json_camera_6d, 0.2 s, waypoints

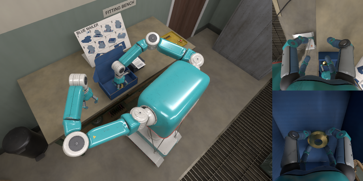R -126 -40 1148, -4 52 85, -12 84 -53, 55, tips 0 -32 123, 35 0 123, 0 36 123, -33 0 123. L -287 64 887, -5 52 85, -99 -11 2, 68, tips 0 41 123, 40 0 123, 0 -40 123, -40 0 123. Base. Camera 1820, 3 -52 -85
{"right": {"position": [-0.126, -0.040, 1.148], "rotation": [0.992, 0.125, -0.027, -0.121, 0.842, -0.526], "gripper": 0.055, "thumb": [0.000, -0.032, 0.123], "index": [0.035, 0.000, 0.123], "middle": [0.000, 0.036, 0.123], "ring": [-0.033, 0.000, 0.123]}, "left": {"position": [-0.287, 0.064, 0.887], "rotation": [-0.105, 0.846, -0.522, -0.993, -0.114, 0.015], "gripper": 0.068, "thumb": [0.000, 0.041, 0.123], "index": [0.040, 0.000, 0.123], "middle": [0.000, -0.040, 0.123], "ring": [-0.040, 0.000, 0.123]}, "base": [0.000, 0.000, 0.000]}

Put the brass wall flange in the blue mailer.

{"right": {"position": [-0.125, -0.039, 1.149], "rotation": [0.992, 0.124, -0.029, -0.120, 0.841, -0.527], "gripper": 0.067, "thumb": [0.000, -0.041, 0.123], "index": [0.042, 0.000, 0.123], "middle": [0.000, 0.041, 0.123], "ring": [-0.040, 0.000, 0.123]}, "left": {"position": [-0.287, 0.064, 0.888], "rotation": [-0.105, 0.846, -0.522, -0.993, -0.114, 0.015], "gripper": 0.069, "thumb": [0.000, 0.041, 0.123], "index": [0.041, 0.000, 0.124], "middle": [0.000, -0.041, 0.123], "ring": [-0.041, 0.000, 0.123]}, "base": [0.000, 0.000, -0.001]}
